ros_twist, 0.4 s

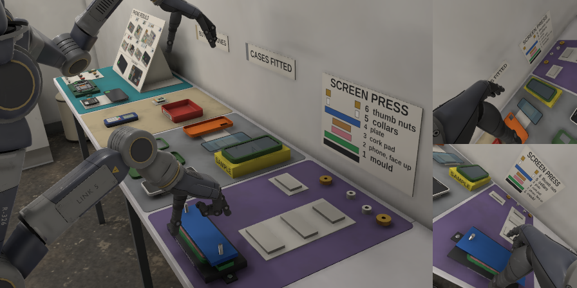R 374 -157 67, 0 0 -100, 100 0 0, 71, tips 15 -12 123, 15 105 123, 6 44 75, -10 40 66, -21 39 59. L 555 252 312, 0 -1 -100, -95 31 0, 96, tips 15 12 123, 21 -106 124, 4 -106 125, -13 -107 122, -28 -104 102. Base. Camera 107 -877 610, 36 82 -44, 89 -44 -9

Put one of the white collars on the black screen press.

right_twist: {linear: {x: 0.088, y: -0.009, z: 0.026}, angular: {x: 0.16, y: -0.07, z: -0.25}}
right_gripper: {position: 0.041}
right_thumb: {thumb_x: 0.000, thumb_y: 0.048, thumb_z: 0.002}
right_index: {index_x: 0.000, index_y: -0.055, index_z: 0.003}
right_middle: {middle_x: 0.000, middle_y: 0.000, middle_z: 0.000}
right_ring: {ring_x: 0.000, ring_y: 0.000, ring_z: 0.000}
right_little: {little_x: 0.000, little_y: 0.000, little_z: 0.000}
left_twist: {linear: {x: 0.000, y: 0.000, z: 0.000}, angular: {x: 0.00, y: 0.00, z: 0.00}}
left_gripper: {position: 0.096}
left_thumb: {thumb_x: 0.000, thumb_y: 0.000, thumb_z: 0.000}
left_index: {index_x: 0.000, index_y: 0.000, index_z: 0.000}
left_middle: {middle_x: 0.000, middle_y: 0.000, middle_z: 0.000}
left_ring: {ring_x: 0.000, ring_y: 0.000, ring_z: 0.000}
left_little: {little_x: 0.000, little_y: 0.000, little_z: 0.000}
cmd_vel: {linear: {x: 0.000, y: 0.000}, angular: {z: 0.000}}
